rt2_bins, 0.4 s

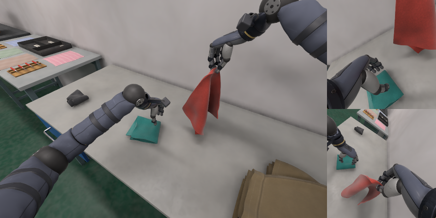R 617 -191 1152, 0 0 -100, 77 64 0, 1, tips 18 39 124, 22 56 126, 4 54 125, -12 49 122, -28 51 109. L 595 26 920, -4 -10 -99, -94 35 0, 49, tips 15 -15 124, 21 -79 125, 4 -79 125, -13 -79 122, -28 -81 110. Base. Head 0 42. Camera 134 0 1388, 74 0 -67, 0 -100 0

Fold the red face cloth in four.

0 128 128 128 128 128 128 255 128 128 128 128 128 128 128 128 128 128 128 128 128 128 128 135 107 163 81 146 120 122 128 128 128 128 128 128 128 128 128 128 128 128 128 128 128 128 128 128 128 128
